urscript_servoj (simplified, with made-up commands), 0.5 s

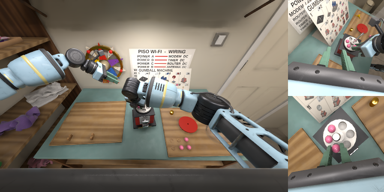R joints 86 3 -82 81 54 -96 98, 505 30 166, 30 -11 -95, -39 -92 -2, 23. L joints 104 45 -91 82 120 -53 -43, 589 165 305, 24 -67 -70, -94 -34 0, 30. Torso joints 499. Base. Head 0 44. Camera 120 0 627, 72 0 -70, 0 -100 0
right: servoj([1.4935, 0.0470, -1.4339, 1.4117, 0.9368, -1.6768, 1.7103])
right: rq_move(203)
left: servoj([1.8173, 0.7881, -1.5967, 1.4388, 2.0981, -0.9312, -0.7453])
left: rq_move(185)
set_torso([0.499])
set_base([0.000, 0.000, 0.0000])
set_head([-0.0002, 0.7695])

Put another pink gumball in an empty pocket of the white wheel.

right: servoj([1.4855, 0.0288, -1.4432, 1.3727, 0.9374, -1.6796, 1.6959])
right: rq_move(168)
set_base([0.000, 0.000, -0.0001])
